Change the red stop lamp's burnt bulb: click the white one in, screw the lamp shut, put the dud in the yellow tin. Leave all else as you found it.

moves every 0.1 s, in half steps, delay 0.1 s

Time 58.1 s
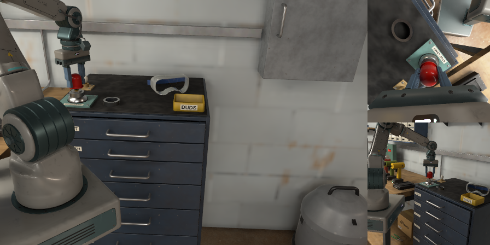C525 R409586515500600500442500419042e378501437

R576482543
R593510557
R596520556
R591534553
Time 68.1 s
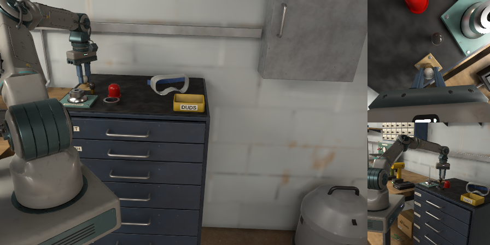C525 R404598554500600500442500419024e384527469

R501470498
R501448498
R502434491
R504438463
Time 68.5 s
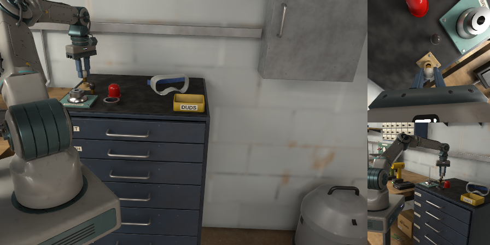C525 R404590554500600500442500419024e385525468

R507450431
R507468408
R511482401
R511490396
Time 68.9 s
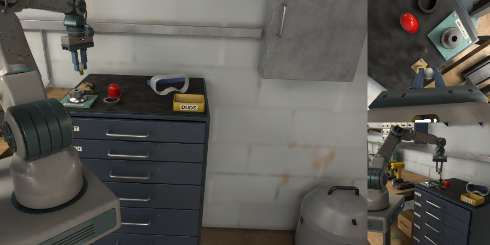C525 R405581539500600501442500419024e382514457

R511490396
R510498408
R509510425
R506522454
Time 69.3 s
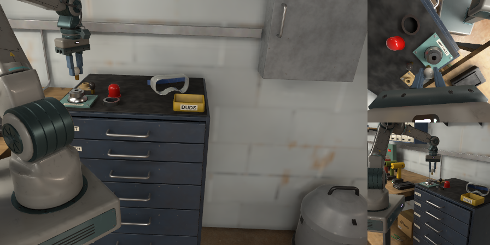C525 R408580519500600501442500419024e379502440

R502528478
R499522494
R501514498
hold
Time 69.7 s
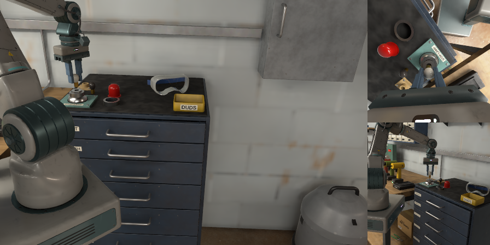C525 R408585515500600500442500419024e379500436

hold
hold
R497508500
R497516500500500500490
R498522499
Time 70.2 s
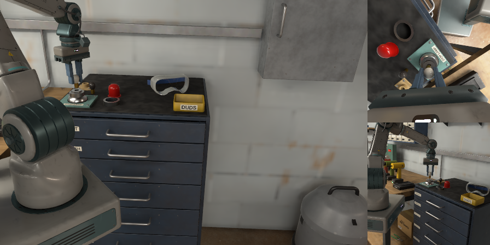C525 R408586515500600500442500419024e378500436

R500520500
R500520500
R500520500
R500520500
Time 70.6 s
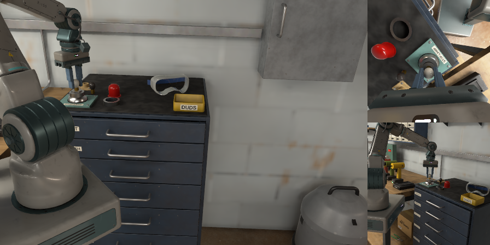C525 R408590515500600500442500419023e378502438

R501520498
R500526500
R500530500
R500532500
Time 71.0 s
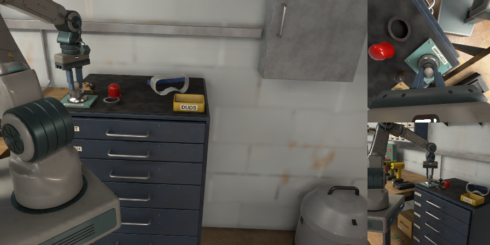C525 R408592515500600501442500419024e377502438

hold
hold
R498520499
R498510499
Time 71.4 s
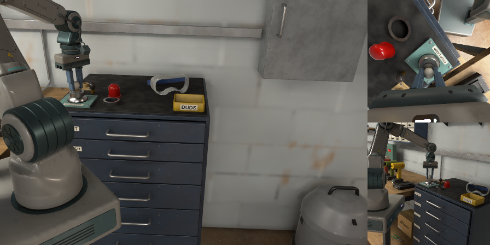C525 R408592515500600501442501419023e377502438

R498502499
R500496497
R500494497
hold
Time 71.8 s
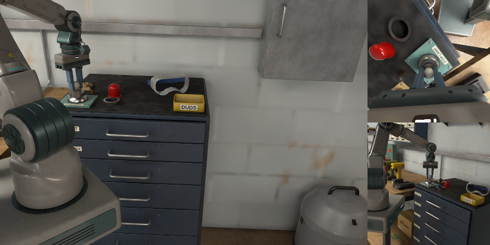C525 R408592515500600501442501419023e377502438

hold
R501494498499500502523
hold
hold
hold
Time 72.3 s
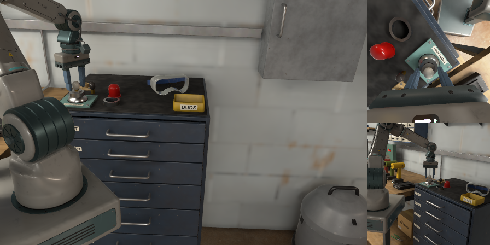C525 R408591515500600500442500419046e378502438

R500490500
R500472500
R509452505500500500503
R527440514
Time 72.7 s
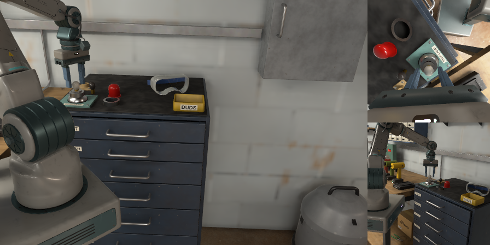C525 R408587515500600500442500419047e378501437

R552450531500500500506
R573476543
R584500549500500500506
R588506550
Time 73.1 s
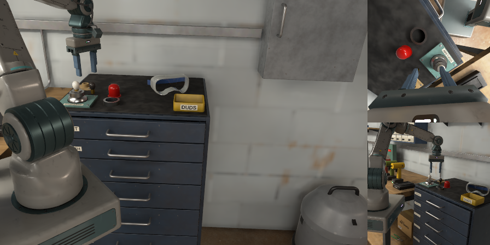C525 R419579522500600500442500419061e384500441

R582508545500500500504
R571510542
R552516531
R532522518
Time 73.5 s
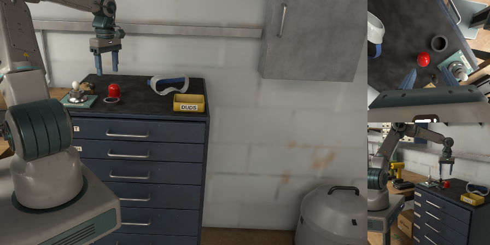C525 R435581531500600500442499419065e392505455

R513522506
R504514501
R500508500
hold
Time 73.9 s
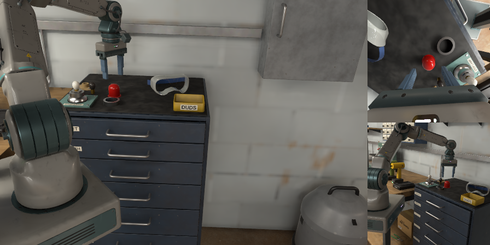C525 R438585533500600500442500419065e394508459

hold
hold
hold
R500516500
R500536500500500500497
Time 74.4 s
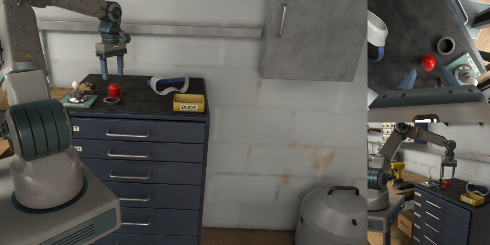C525 R438585533500600500442500419065e394508459

R500556500
R499562502
R500556500
R500544500
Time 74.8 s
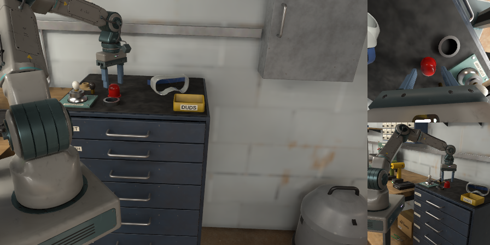C525 R438595533500600500442500419062e393511462

R501532498
R501522498
R500510500
hold
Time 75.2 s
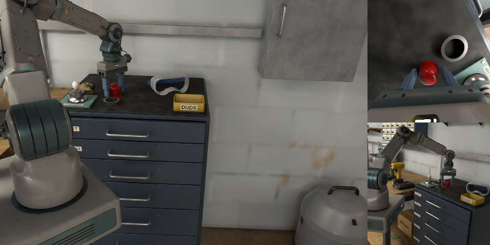C525 R438602533500600500442500419062e392514464

hold
R500500500500500500478
hold
hold
hold
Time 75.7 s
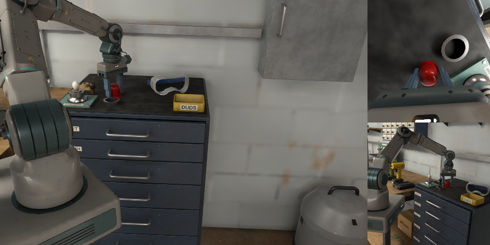C525 R438603533500600500442500419042e392514464

hold
hold
R500476500
R500448500
R497418497
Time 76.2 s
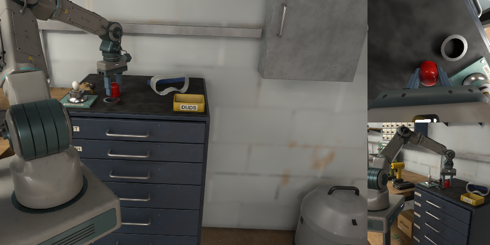C525 R438600533500600500442500419042e392514463

R491406492
R463416478
R434438460
R413460448
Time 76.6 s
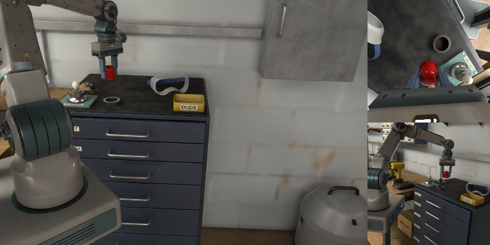C525 R433583530500600500442500419042e392507456

R407474443
R409488445
R415500450
R441528465
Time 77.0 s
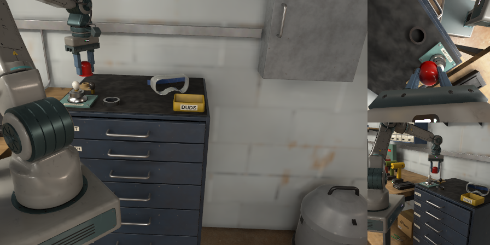C525 R414578519500600500442500419042e384500440

R469552481
R489556494
R498546499
R500528500
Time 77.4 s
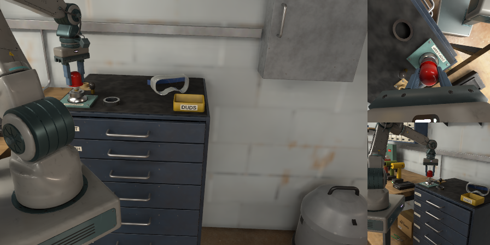C525 R408587515500600500442500419042e379500436

R501514498
R500504500
hold
hold
R500502500
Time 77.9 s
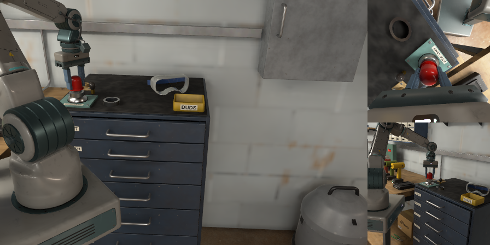C525 R408590515500600500442500419042e378501438

R501504498
R501508498
R502512501
R500510500
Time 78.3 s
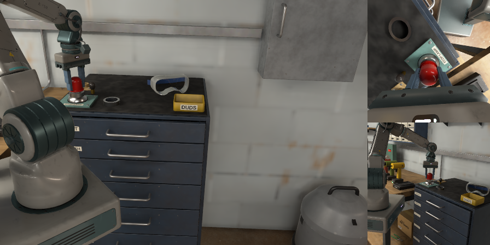C525 R408591515500600500442500419042e378502438

R500508500
hold
hold
hold
R500500500500500500520
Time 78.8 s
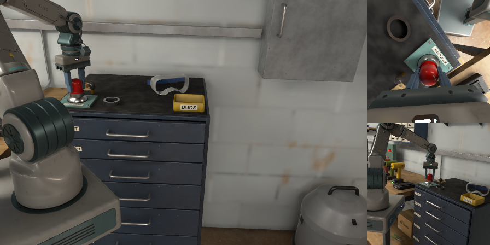C525 R408593515500600500442500419042e378502439

hold
hold
hold
R501488498
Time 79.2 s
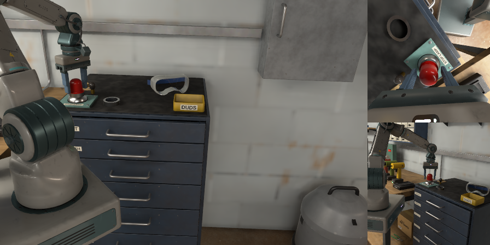C525 R408593515500600500442500419062e378502439

R501468498
R506444499e505486484
R517424498
R541434497500500500507
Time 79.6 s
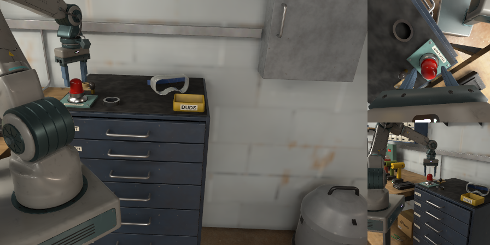C525 R409585515500600500442500419062e379501437

R575468493
R599502492500500500506
R603516493
R594524491500500500504
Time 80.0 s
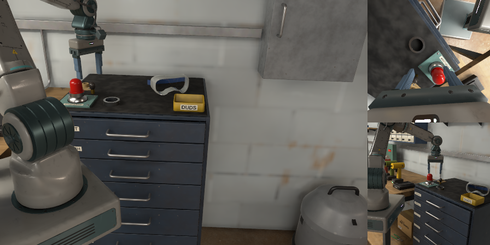C525 R425579514499600500442500419075e385497437

R580532493
R555536495
R528536500
R508528499
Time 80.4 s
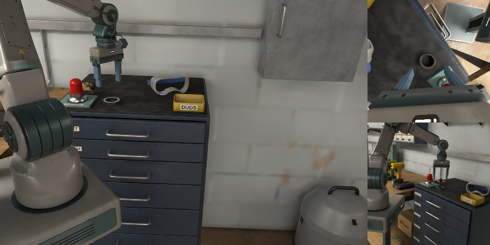C525 R439586513499600500442500419079e392497444

R503518500
hold
R500502500
hold
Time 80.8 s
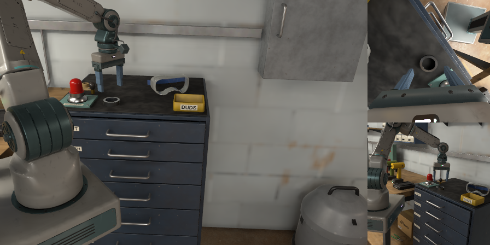C525 R440589513500600500442500419079e392499446

hold
R500524500
R501546498500500500496
R501558498
R501556498
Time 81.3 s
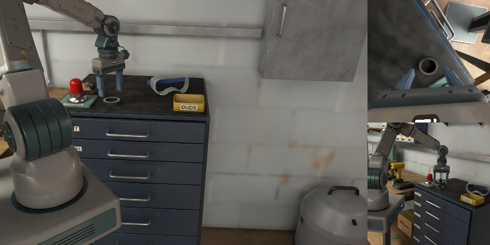C525 R440595513500600500442500419075e391500448

R500544500
R500530500
R500514500
hold
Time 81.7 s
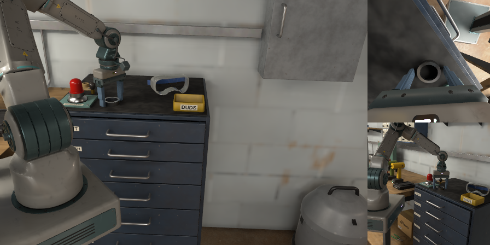C525 R440604513500600500442500419075e391503452

R500500500
R500500500500500500460
R500500500500500500460
R500500500500500500460
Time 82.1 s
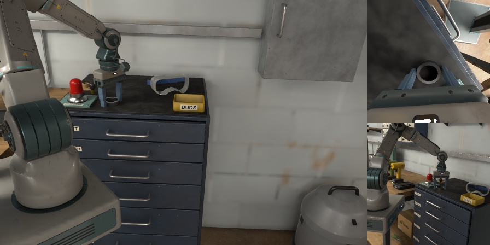C525 R440604513500600500442500419058e391504452

R500500500500500500490
R501500498500500500490
R501500498500500500490
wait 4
R500476500
R500450500
R500420500
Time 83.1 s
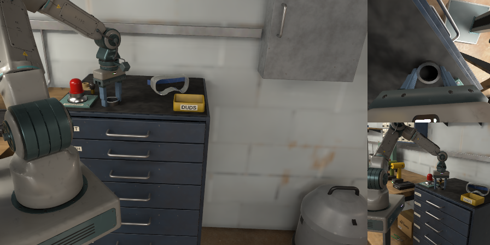C525 R440603513500600500442500419058e391503452

R497406500
R475406503
R448418504
R418444506
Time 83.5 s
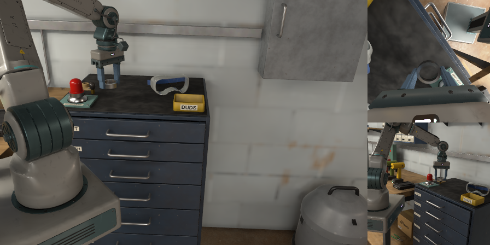C525 R438585513499600500442500419058e391497444

R401468508
R394486507
R400494507
R427518505
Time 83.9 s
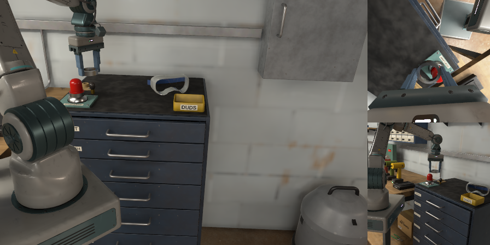C525 R419576514500600500442500419058e385496436

R456542503
R483552502
R496542502
R501526498
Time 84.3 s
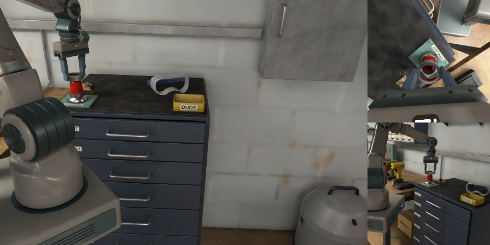C525 R408583515500600500442500419058e380499435

R501512498
hold
R500500500
hold
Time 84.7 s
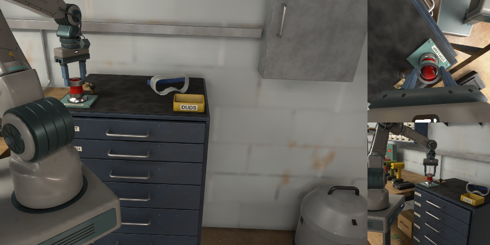C525 R408587515500600500442500419058e379500437

hold
R501502498
R501504498
R500508500
R500508500
R500508500
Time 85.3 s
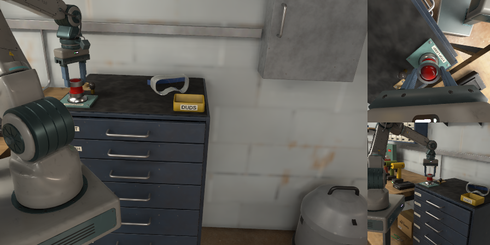C525 R408588515500600500442500419058e379500437

R501506498
R501504498
hold
hold
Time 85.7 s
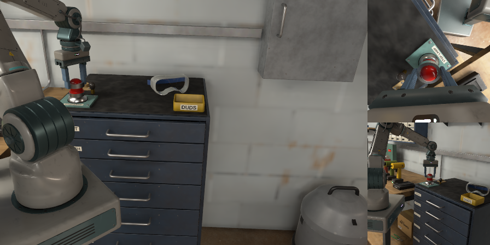C525 R408589515500600500442500419058e379501437

R500506500500478500500
R500512500500452500500
R502516501501426498500
R500514500500410500500
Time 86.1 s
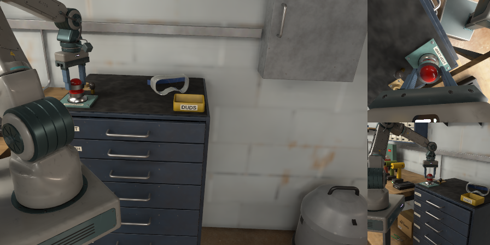C525 R408590515500600500455500411058e380500438

R501514498500402500500
R500514500500402500500
R500512500500402500500
R500510500500404500500
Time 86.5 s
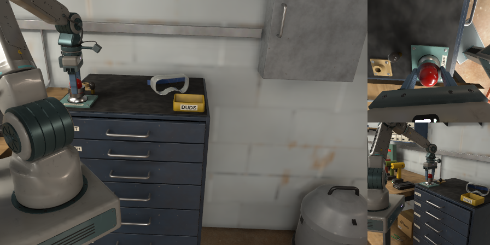C525 R408594515500600500521500402058e387496439

R500506500502418501500
R500504500502440501500
R498502499503486500500
R497502497500532500500
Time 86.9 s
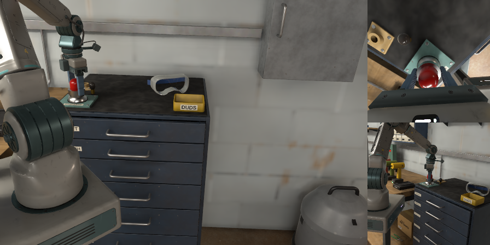C525 R409595515500600500569500427058e392494439

R497502497499578502500
R497502497499604502500
R497502497499614502500
R496502499499616502500
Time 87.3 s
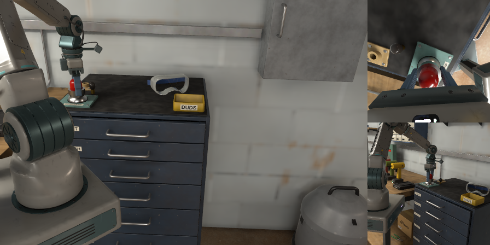C525 R409595515500600500532500405058e388496439

R496502499500618500500
R494502501500618500500
R496502502499618502500
R495502503502616501500
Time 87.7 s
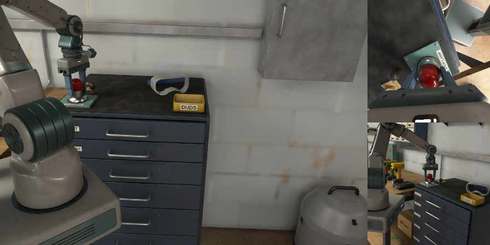C525 R409595514500600500452500412058e378502439

R496502505502616501500
R496502505502618501500
R498502506502618501500
R498502506502616501500e460550511
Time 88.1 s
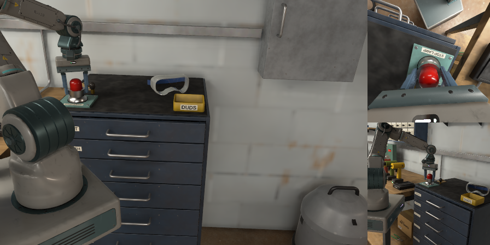C525 R408595514500600500403500475058e369510440

R499504504502616501500
R501504506502618501500
R501504506502618501500
R503504505502618501500e472550513
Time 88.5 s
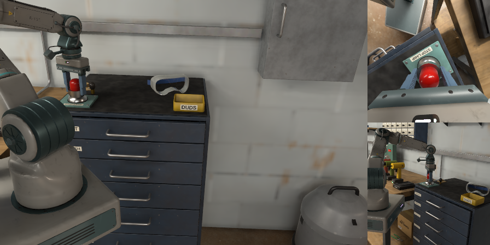C525 R408595514500600500416500554058e362519441

R505504504502618501500
R505504504502618501500
R506504502502618501500
R506504502500618500500e481546511
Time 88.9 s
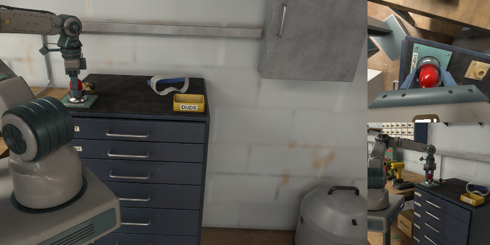C525 R407595515500600500482500598058e357528443

R507504501501618498500
R506504499501618498500e489530507
R507504498500618500500e495514503
R505504497500614500500e498502499
